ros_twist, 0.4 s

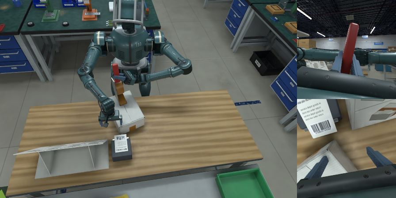R 611 -136 117, -1 0 -100, 4 -100 0, 110. L 386 -101 319, 24 -86 45, -91 -36 -19, 22. Base. Camera 1234 -10 1167, -61 10 -79, 9 99 5

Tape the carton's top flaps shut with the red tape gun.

right_twist: {linear: {x: 0.000, y: 0.000, z: 0.000}, angular: {x: 0.00, y: 0.00, z: 0.00}}
right_gripper: {position: 0.110}
left_twist: {linear: {x: 0.090, y: 0.035, z: 0.019}, angular: {x: -0.12, y: 0.27, z: 0.00}}
left_gripper: {position: 0.000}
cmd_vel: {linear: {x: 0.000, y: 0.000}, angular: {z: 0.000}}
